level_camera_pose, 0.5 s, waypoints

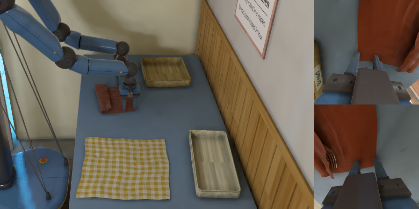R -68 1188 1679, 0 100 1, 97 0 26, 42. L -120 1188 1884, 0 100 0, -97 0 -26, 42. Base. Camera 1201, 4 57 82, 100 -6 0
R483797670500600501597500526042 L470797721500600500403500474042 B500500500

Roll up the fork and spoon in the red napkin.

R483798670499600501597500525030 L470798721499600500403500474032
